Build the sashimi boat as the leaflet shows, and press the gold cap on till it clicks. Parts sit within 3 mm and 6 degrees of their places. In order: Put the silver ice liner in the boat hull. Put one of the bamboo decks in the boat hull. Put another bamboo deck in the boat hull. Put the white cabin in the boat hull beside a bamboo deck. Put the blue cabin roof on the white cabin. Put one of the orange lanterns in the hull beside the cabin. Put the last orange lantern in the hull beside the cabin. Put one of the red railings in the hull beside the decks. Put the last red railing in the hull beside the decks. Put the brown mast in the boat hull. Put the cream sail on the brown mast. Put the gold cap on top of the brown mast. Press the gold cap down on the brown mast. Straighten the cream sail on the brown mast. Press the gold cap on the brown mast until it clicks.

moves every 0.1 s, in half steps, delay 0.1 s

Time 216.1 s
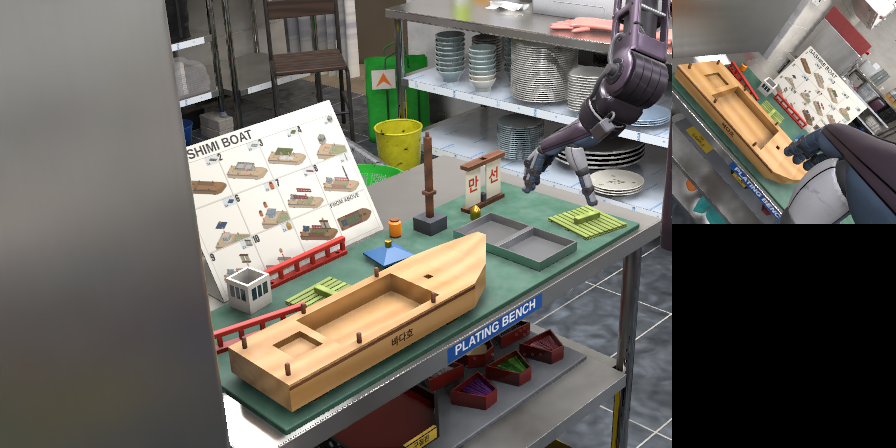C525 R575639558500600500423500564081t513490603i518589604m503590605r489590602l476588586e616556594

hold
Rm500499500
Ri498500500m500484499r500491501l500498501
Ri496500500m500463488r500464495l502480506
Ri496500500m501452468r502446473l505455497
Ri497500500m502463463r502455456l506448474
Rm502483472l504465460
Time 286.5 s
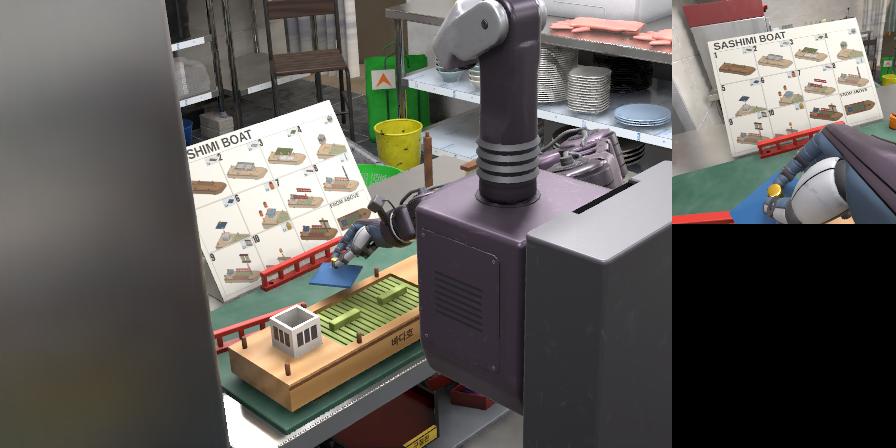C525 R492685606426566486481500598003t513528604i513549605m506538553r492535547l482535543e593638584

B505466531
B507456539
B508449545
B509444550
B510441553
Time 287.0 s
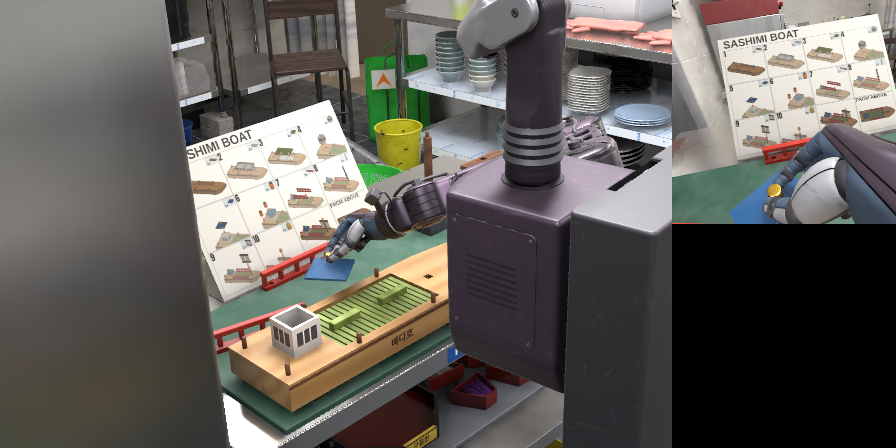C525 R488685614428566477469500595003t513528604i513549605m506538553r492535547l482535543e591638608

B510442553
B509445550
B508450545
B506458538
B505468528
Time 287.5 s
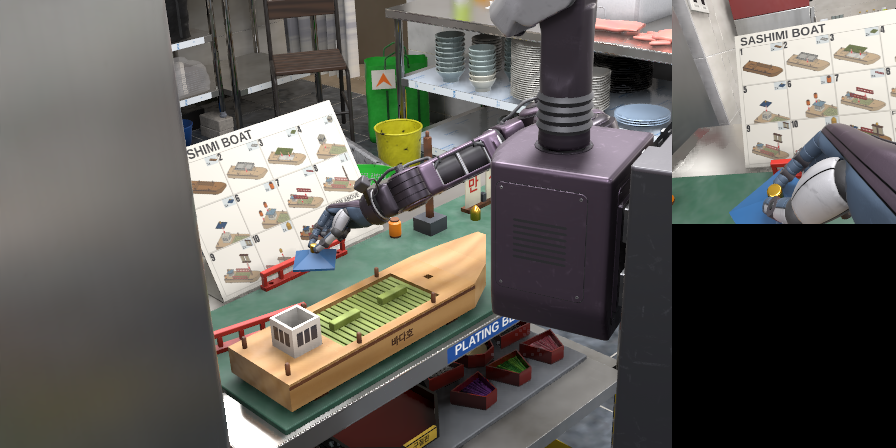C525 R481685623434566464453500588003t513528604i513549605m506538553r492535547l482535543e583638634

B503480518
B501491508
hold
hold
hold
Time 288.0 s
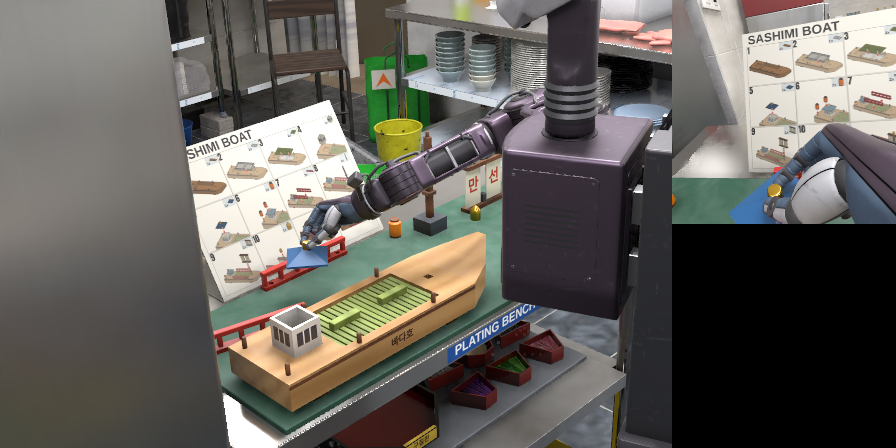C525 R478685625435566461449500586003t513528604i513549605m506538553r492535547l482535543e581638639

hold
R501484492500496500500t502509497i501493498
R498468474500492500500
R495464446500484500500
R495476422500478500500
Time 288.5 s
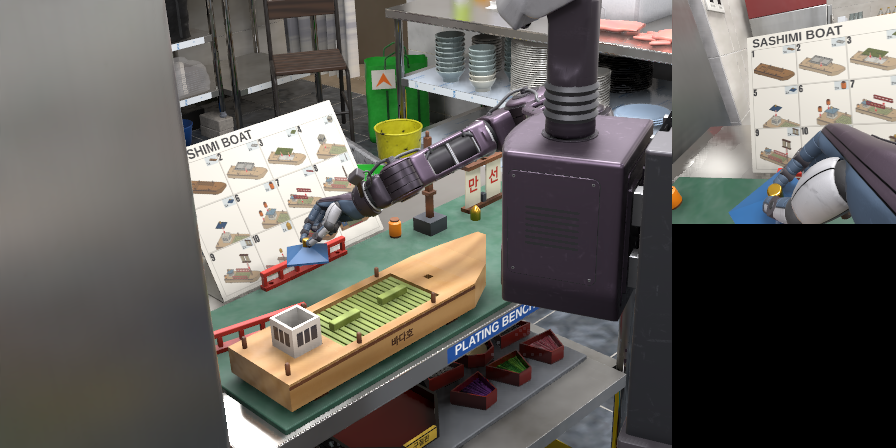C525 R478683623436566460447500585003t513528604i513550606m506538553r492535547l482535543e581637639

R494484408500472500500
R495488405500468500500
R495486405500464500500e473486500
R495482405500464500500
R494478408500464500500
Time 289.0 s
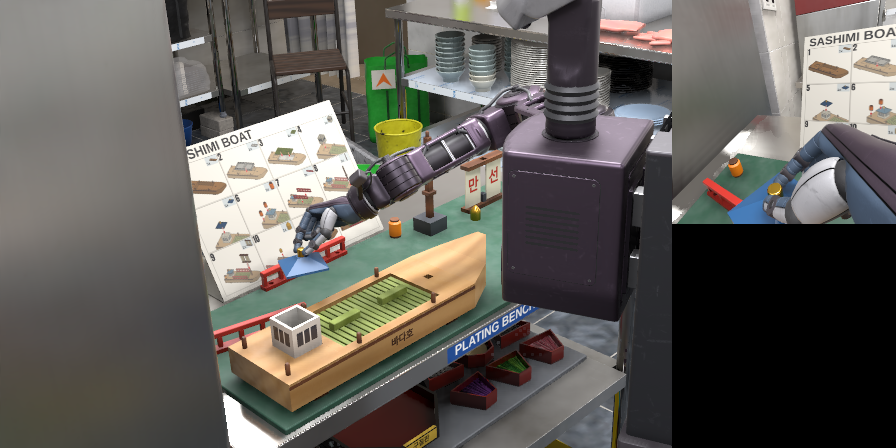C525 R477678602447566446429500570003t514529604i513550606m506538553r492535547l482535543e576636639

R493478406500464500500t500507498
R493476406500464500500
R493478403500466500500
R495482405500470500500e446482487
R496488414500476500500
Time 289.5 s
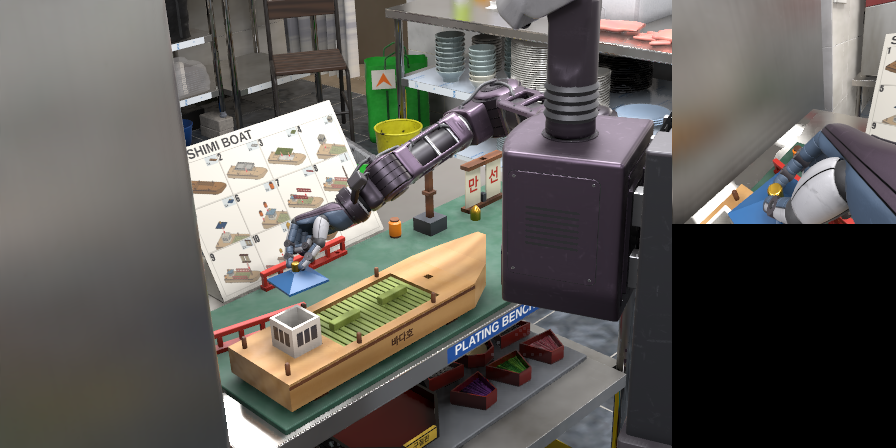C525 R476673580465566433411500547003t513528604i513550606m506538553r492535547l482535543e566633638

R496498431500484500500
R499512451
R500522473
R501526487
R499518496
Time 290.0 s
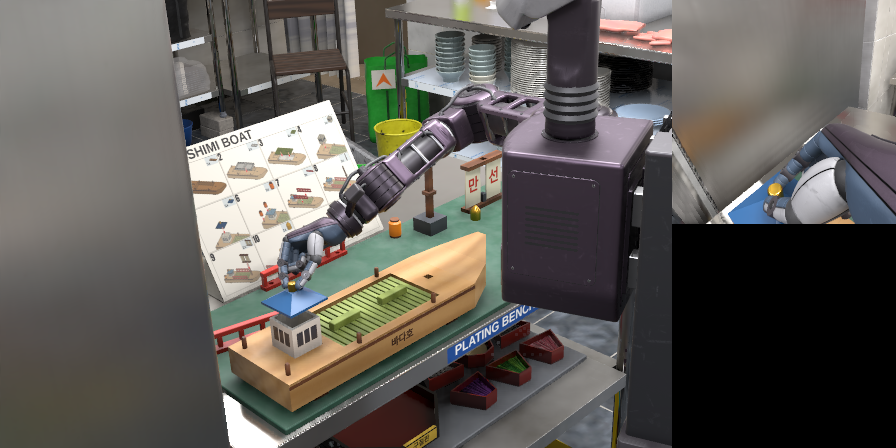C525 R476674565473566430407500536003t513528604i513550606m506538553r492535547l482535543e556634634

R500508497
hold
hold
hold
R500500500501500504500
R500502500502500506500
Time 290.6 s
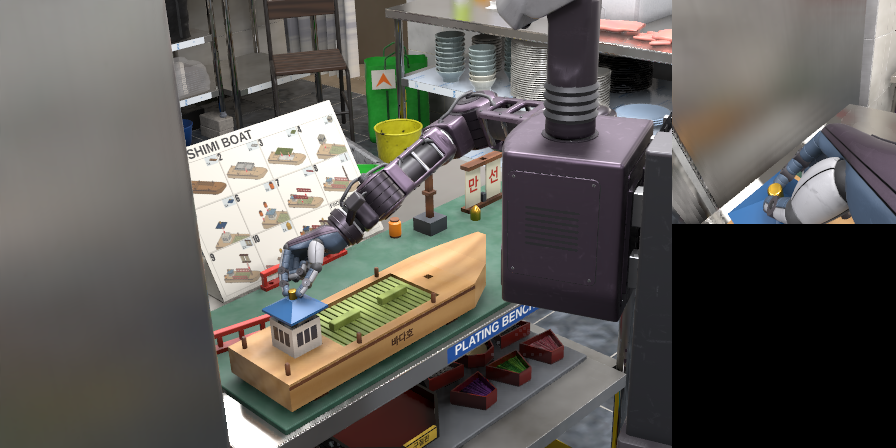C525 R476676565473566430407500536003t513528604i513550606m506538553r492535547l482535543e556636634

R502504499502500506500
R500504497
R500506497
R500510497
R500512497
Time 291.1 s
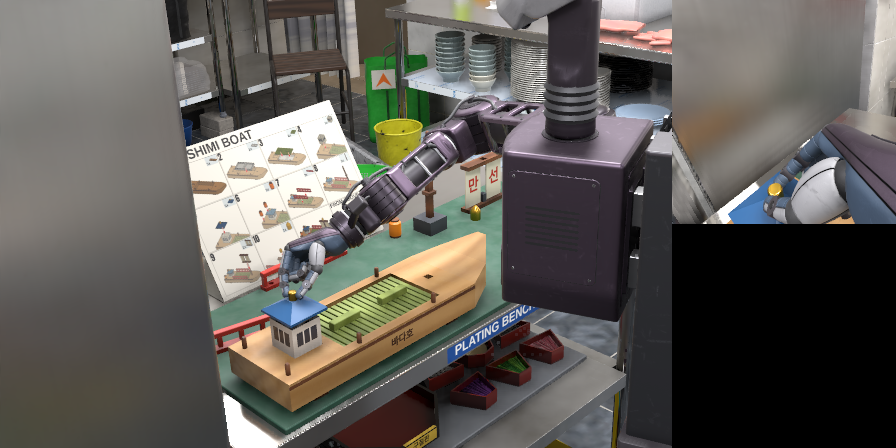C525 R476677565471566430407497536003t513528604i513550606m506538553r492535547l482535543e557639634

R500510497
R500508497
R500508497
hold
hold
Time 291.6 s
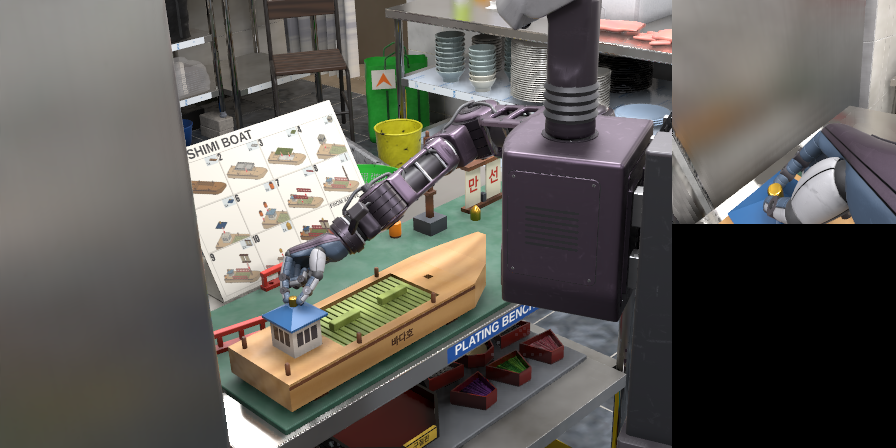C525 R476680565471565430407497536003t513528604i513550606m506538553r492535547l482535543e558641633

hold
Rt500504499i501496499
Rt499500500i500499500
Rt500498500i500502500
Rt500496500i499504500
Rt500489500i499512499m500500502r500500501l500500501
Rt500484500i500516499m500499503r500498503l500498502
Rt500488500i500512499m500497504r500499505l500499502
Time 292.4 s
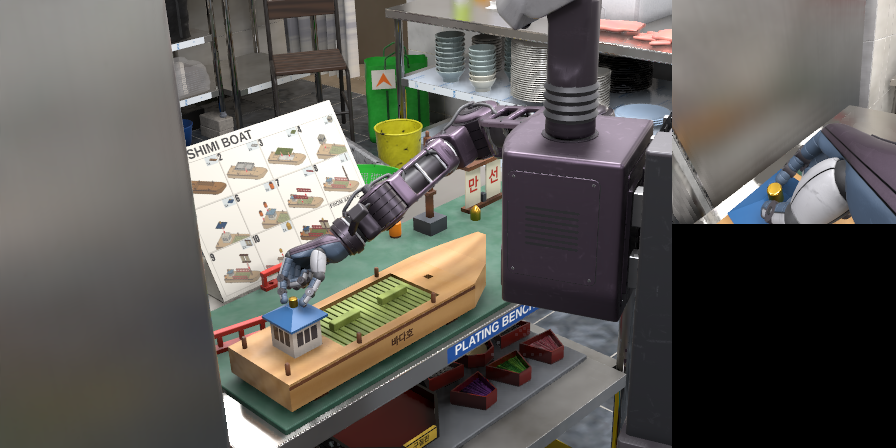C525 R476680565471566430407497536018t513519604i512561605m506538555r492535548l482535544e558641633

Ri500506500m500499506r500499503l501499504
Rr500500502l501499504
Rm500501504r500500502l500500503
hold
Rr500500502l500500502
R502488499r500500502l500500501
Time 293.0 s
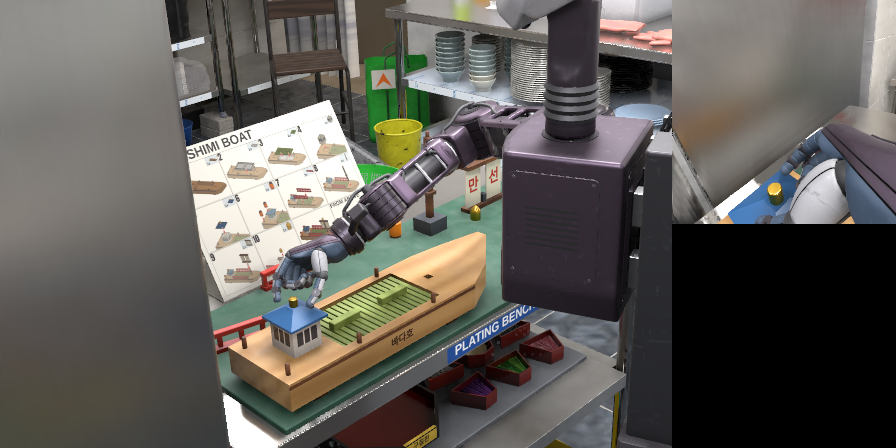C525 R476680565471565430407497536027t513512604i512567605m506536561r492534553l482533549e558641633

R501466502502500499500
R509462523508502497500e509450513
R521478556516502495500r500500501l501499500e530436520
R531498586523502491500e549438523
R535508598527502490500e555442521
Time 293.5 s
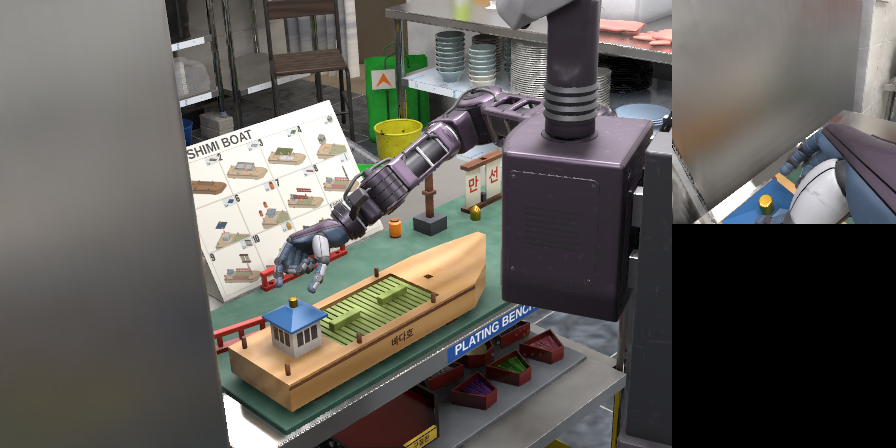C525 R477675570471569434407496536027t513512604i512567605m506537562r492534555l482533550e560633636

R536512600531502487500
R535514596532502486500
R534514594535502484500
R533514592535502484500
R532514591535502484500e528468501
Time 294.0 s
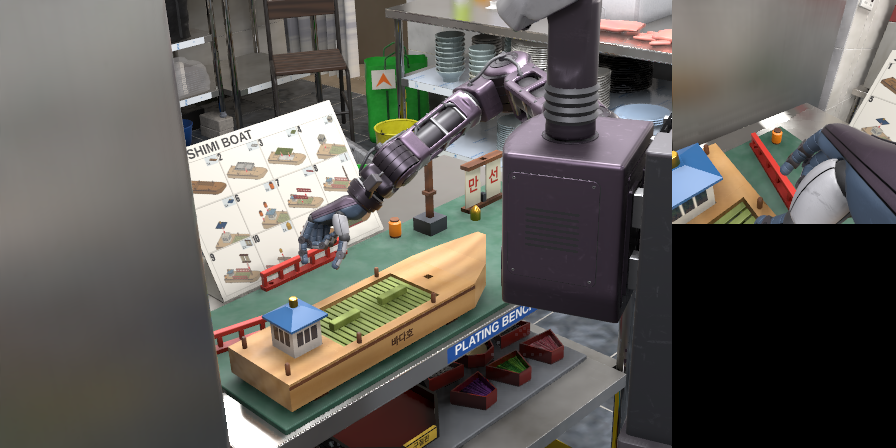C525 R487679597479588456407497537027t513512604i512567605m506537562r492534555l483532550e574619640

R530514587535502484500
R530514585537502483500e527490503
R529514583537502483500
R532514584538502484500
R530514585538504484500e518510501
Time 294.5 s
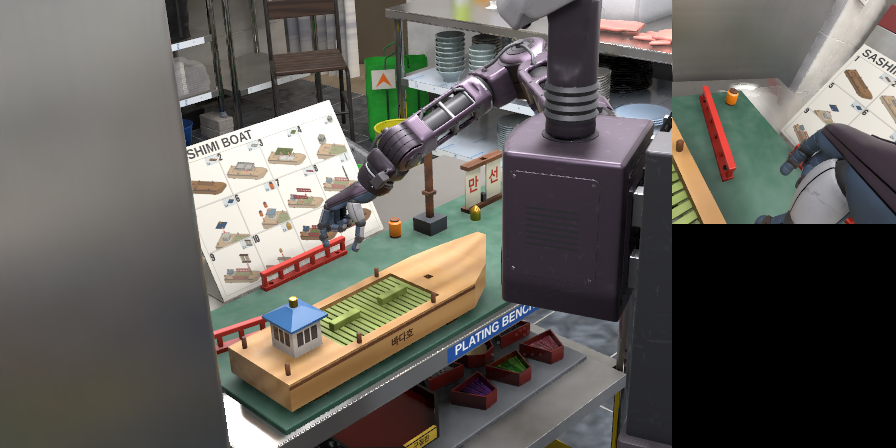C525 R495683620492598484407498538027t513512604i512567605m506537562r492534555l483532550e580616640

R530514582537504483500
R529514583537504483500
R529514583535502484500
R530516585535502484500e513514501
R531516586535502484500
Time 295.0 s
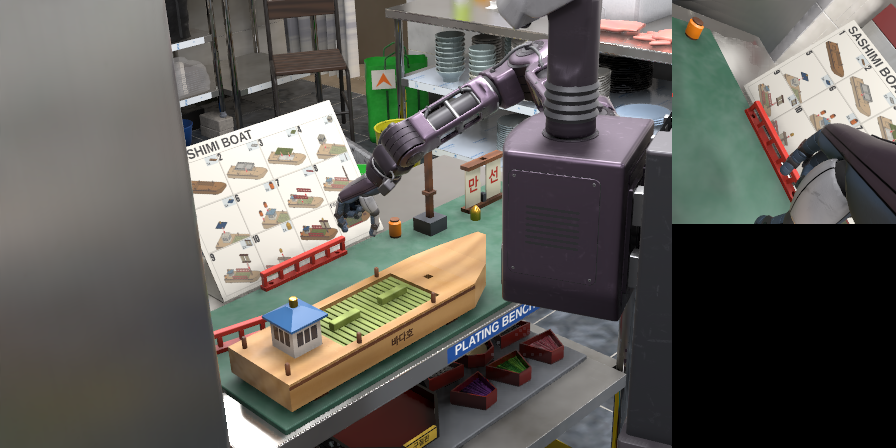C525 R502686639504599511408499540027t513512604i512567605m506537562r492534555l483532550e583618640

R532518588535502484500
R532516591535502484500
R533518592535502484500e507520502
R533518595534504485500
R534520597531504485500
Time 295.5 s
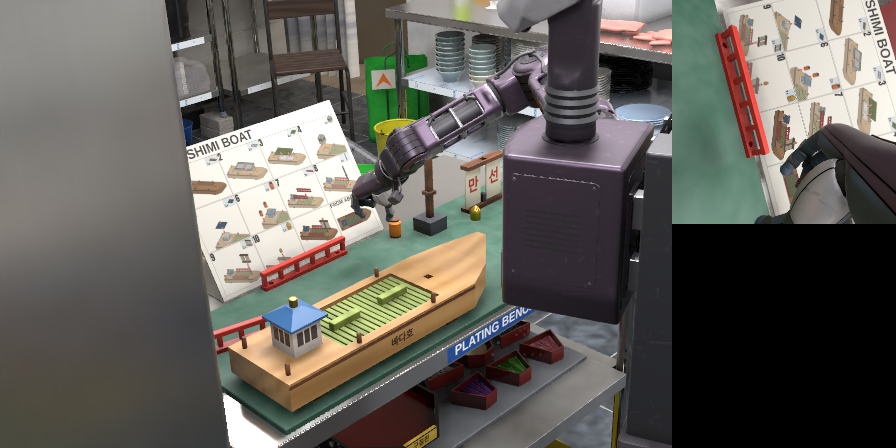C525 R510690662517590539409500541027t513512604i512567605m506537562r492534555l483532550e585621641

R533524592529502486500
R529524580525500489500
R523526562518500491500
R515530544514500495500
R508526524
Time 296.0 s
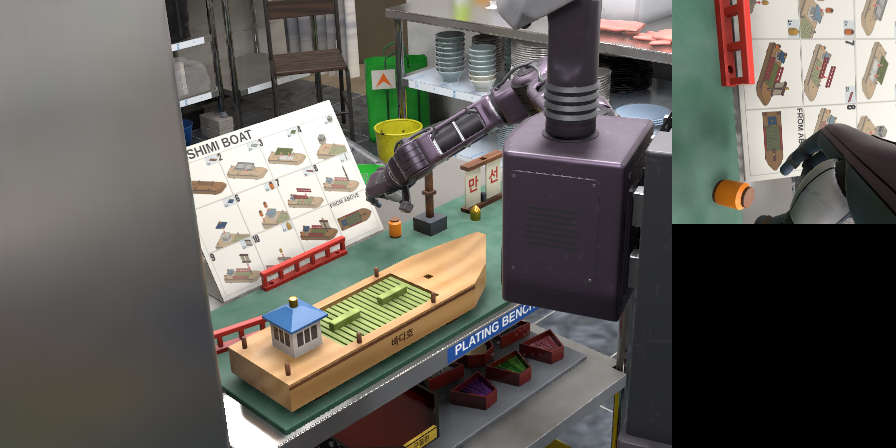C525 R518696684527578557409500542027t513512604i512567605m506537562r492534555l483532550e584626641

R504514509
hold
R500498497
hold
R500502497
R500516497
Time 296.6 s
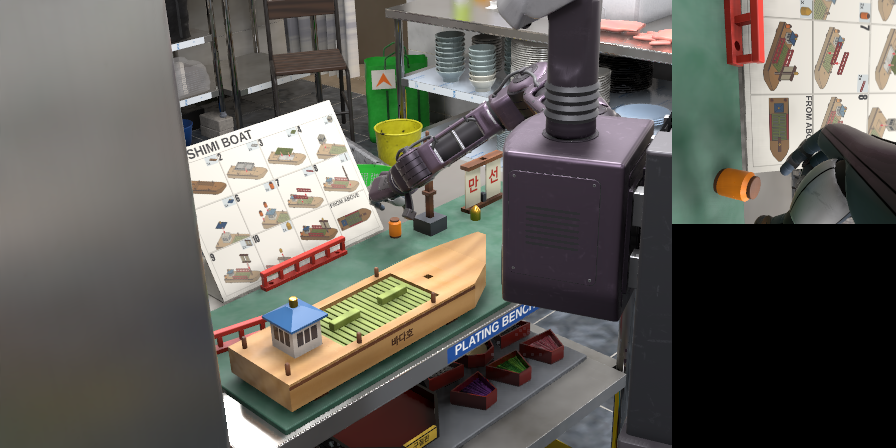C525 R519699688528576559409500542027t513512604i512567605m506537562r492534555l483532550e583628641

R499530498500502500500
R499536498
R499534498
R500526497
R502520499
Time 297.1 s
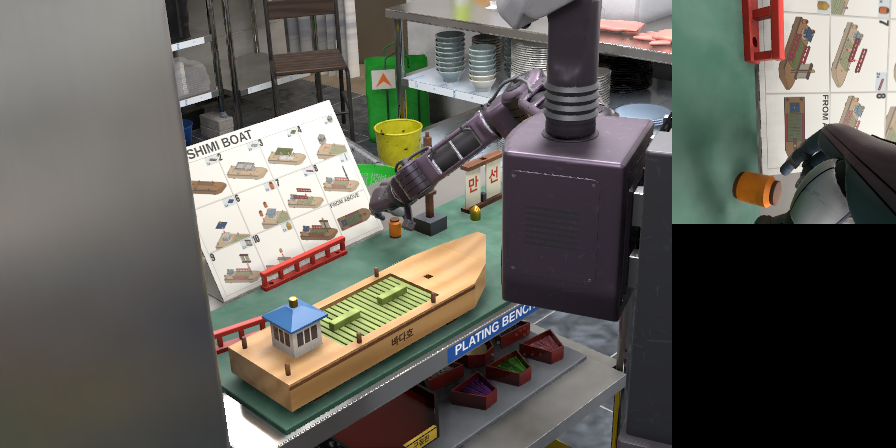C525 R519706688528576559410500543027t513512604i512567605m506537562r492534555l483532550e580631640

R502510499
hold
R499498498
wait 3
Rt500505500i500495500
hold
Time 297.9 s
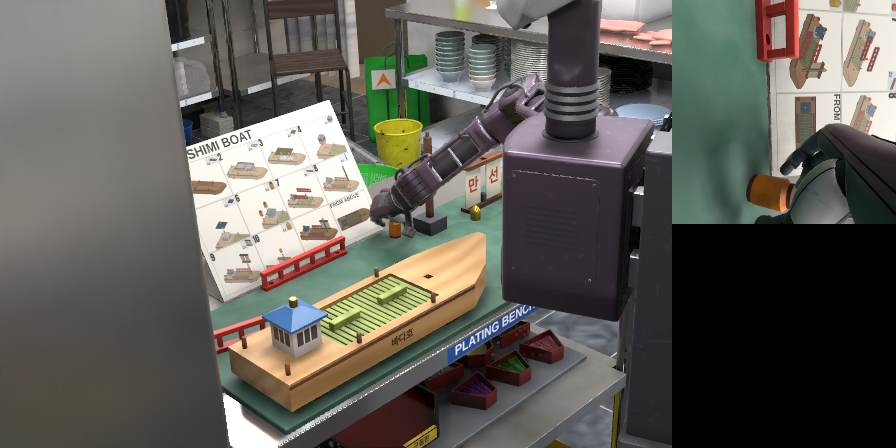C525 R519709688528576559410500543027t513512604i512567605m506537562r492534555l483532550e579633640

Rt500505500i500495500
Rt500504500i500495500
Rt500504500i500495500
Ri500495500
Rt500504500i500495500
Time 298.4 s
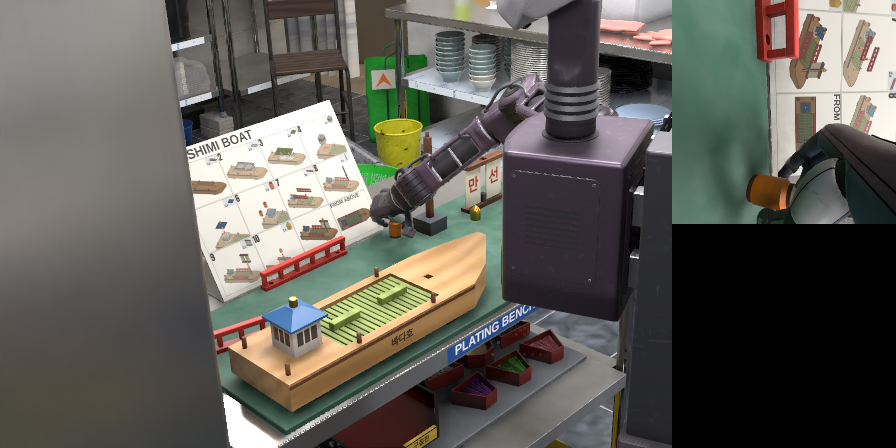C525 R519709688528576559410500543016t513519604i512559605m506537562r492534555l483532550e579633640

Rt500504500i500495500
Rt500504500i501495500
Rt500503499i501496499
Rt500505499i501494498m500500498r500500498l500501499
Rm500500497l500500498
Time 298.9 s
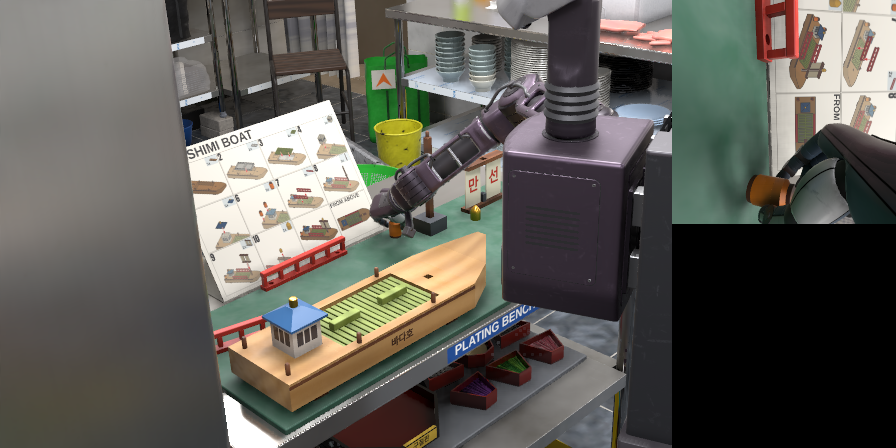C525 R519709688528576559410500543013t513520605i513556606m506537562r492534555l483532550e579633640

Rt500508499i500493499r500500497
Rm500500497l500500498
Rm500500497r500500498l500500498
hold
R500486497i501492498r500500498l500501498
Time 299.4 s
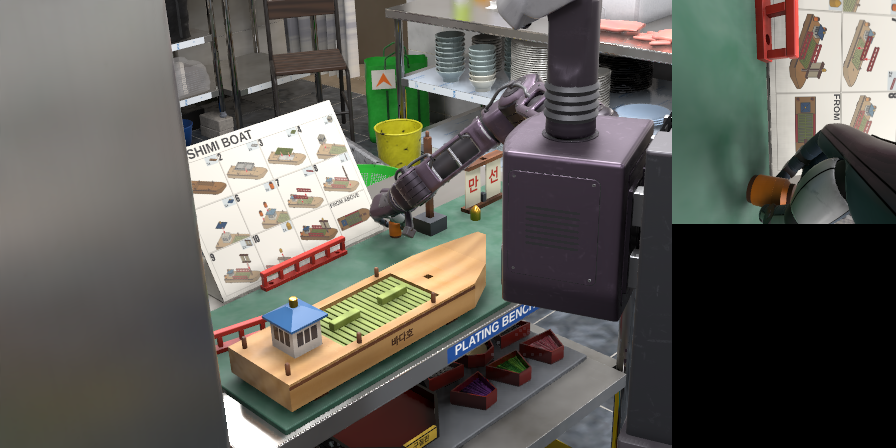C525 R519709688528576559410500543012t513521605i512555606m506537558r492534552l482533547e579633640

R500466497
R498438494502494499500
R495416486500486500500m500500499r499501499
R489406471500476500500e550456503
R479412451500470500500
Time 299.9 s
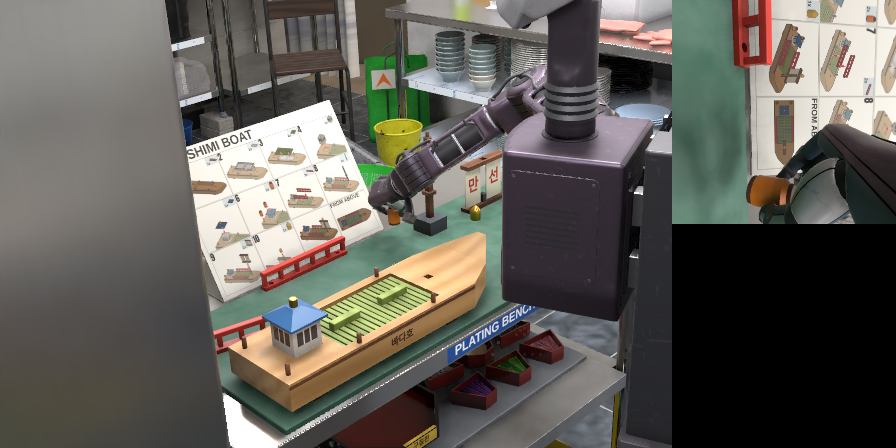C525 R518699687526575560408500539012t513521605i512555606m506537556r492534550l482534545e584628641

R468430429500468500500
R458452416500466500500
R454472410500464500500
R456486410500462500500
R456492410500462500500
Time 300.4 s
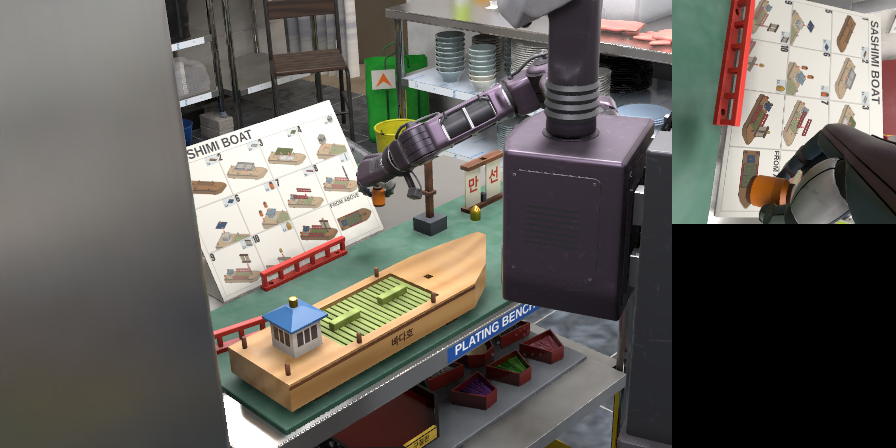C525 R509683669507575565401500510012t513521605i512555606m506537556r491534550l482534545e590622641

R459492414499462498500
R459490414497462500500e482486499
R460490415498462501500
R461490417498462501500
R462490418500460500500
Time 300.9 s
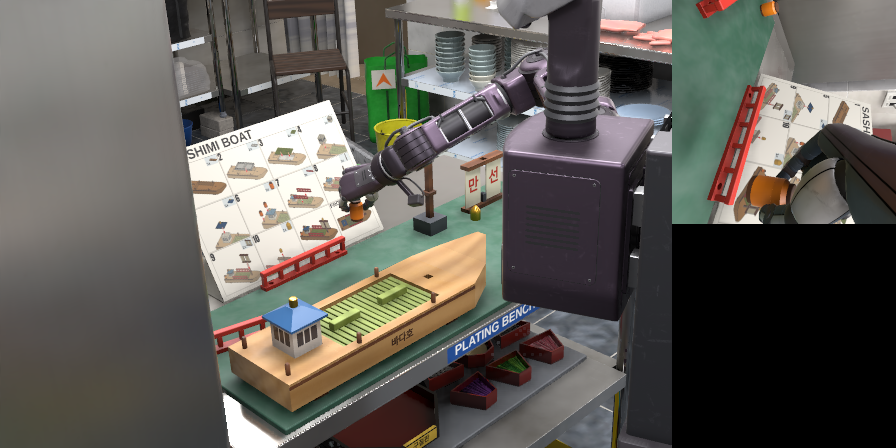C525 R499682651488576564402500482012t513521605i512555606m506537556r491534550l482534545e587621641

R464488420500460500500
R464488420500460500500
R463488423497462500500e469482498
R464486420497460500500e462478496
R462486421500460500500e462476496
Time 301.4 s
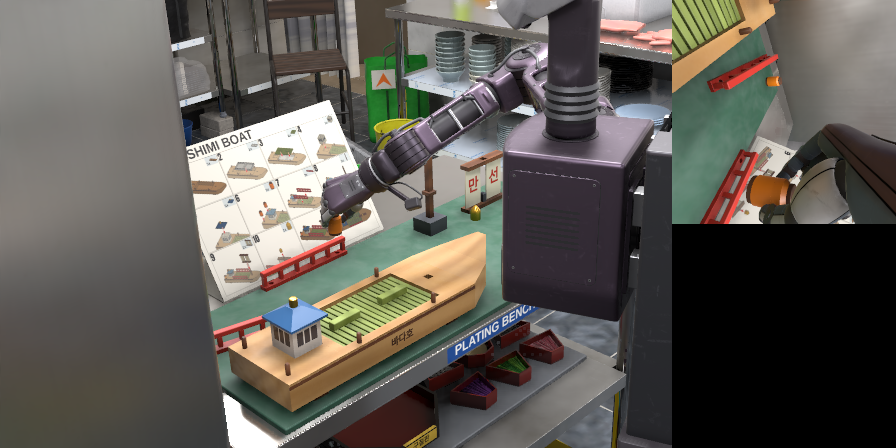C525 R489679630466576555415500448012t513521605i512555606m506537556r491534550l482534545e578617640

R464488420500460500500e454478492
R462490421500462500500
R464490420498462501500
R461492417500462500500
R461492417499460498500
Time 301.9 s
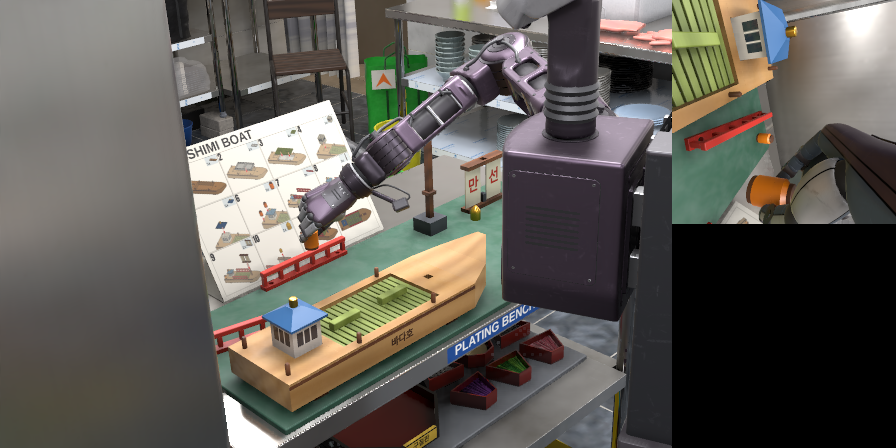C525 R479676610450576541436500423012t513521605i512555606m506537556r491534550l482534545e566612637

R458494416499460498500
R457494415498462501500
R458498412500464500500
R455500409500462500500
R454504407500464500500
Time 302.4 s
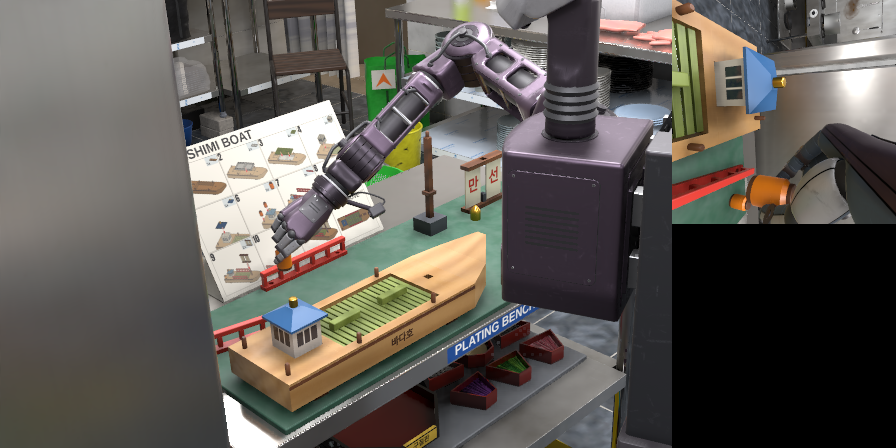C525 R468675590440577523463500407012t513521605i512555606m506537556r491534550l482534545e547604628

R452504404500464500500
R454510407500468500500
R456516413500472500500
R466530430497478500500t501507499
R480540455498484501500
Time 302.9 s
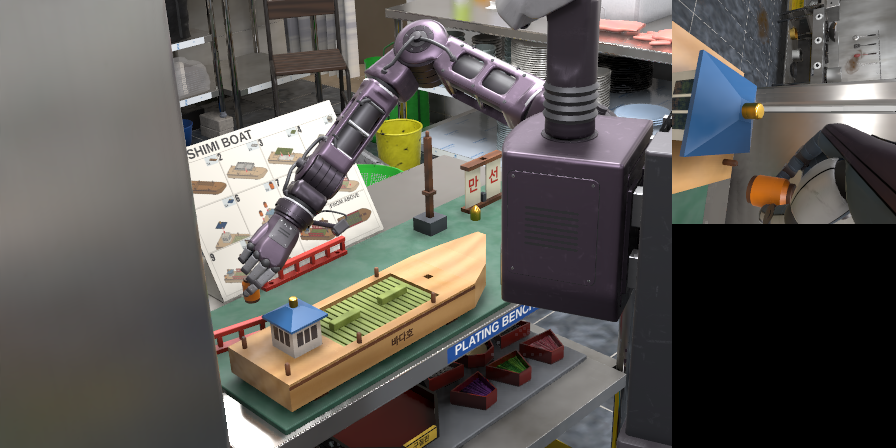C525 R458678569437577508488500401012t513521605i512555606m506537556r491534550l482534545e532601615

R492546479
R498540494
R500528497
hold
hold
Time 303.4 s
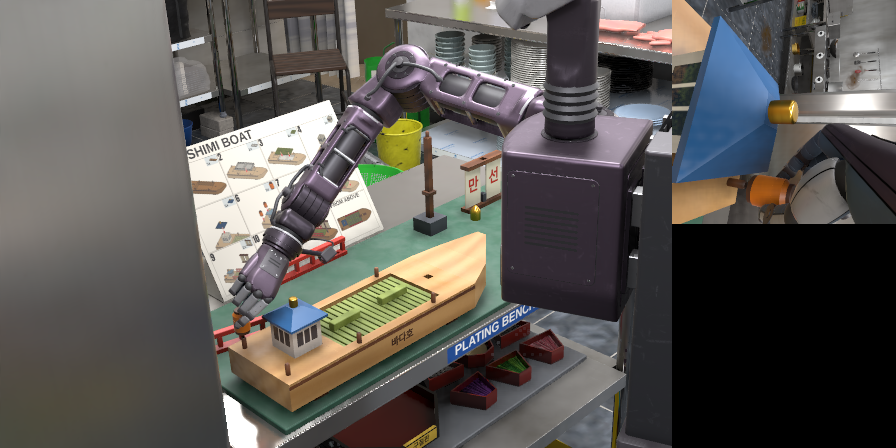C525 R455687563436577502495499400012t513521605i512555606m506537556r491534550l482534545e526610611

R502498499
hold
hold
R500500497
R502502496
R502504496
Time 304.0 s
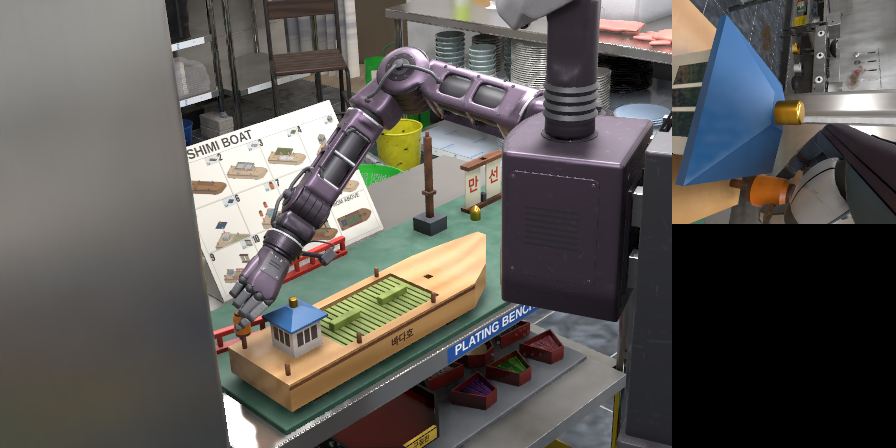C525 R455687564436577503495499400012t513521605i512555606m506537556r491534550l482534545e526610612

R502504496
R500508497
R500510497
R502512499
R502510499
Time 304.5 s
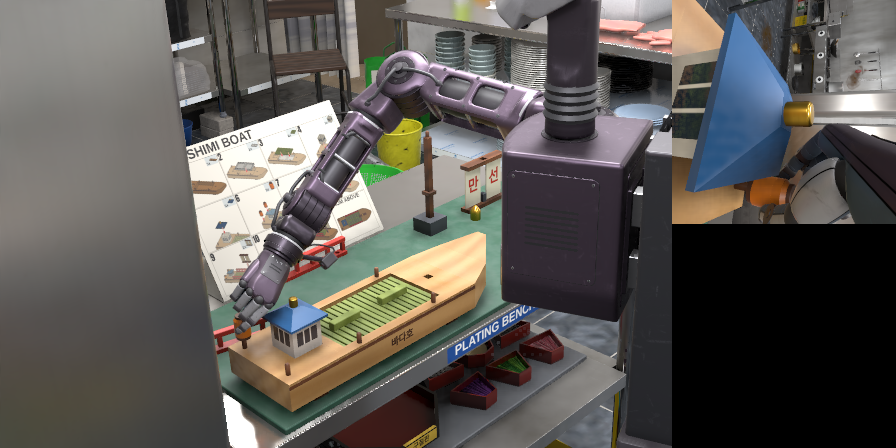C525 R455689563436577503495499400012t513521605i512555606m506537556r491534550l482534545e526612612

R502516499
R500520497
R500520497
R500512497
R500508497
